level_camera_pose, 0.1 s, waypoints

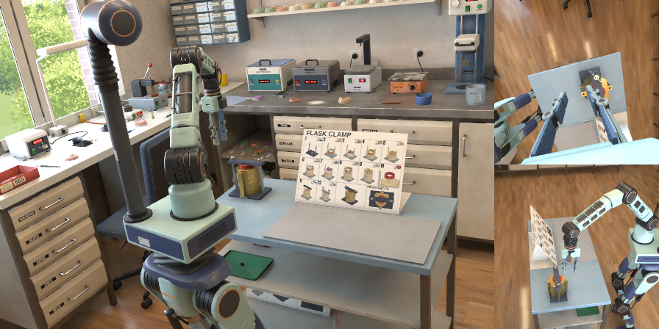R -193 613 1941, 0 100 0, 49 0 87, 46. Base. Camera 893, -5 36 93, 99 13 0
R452653735500600500549500587046 B500500500

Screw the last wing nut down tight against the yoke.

R449652731500600500548500588046
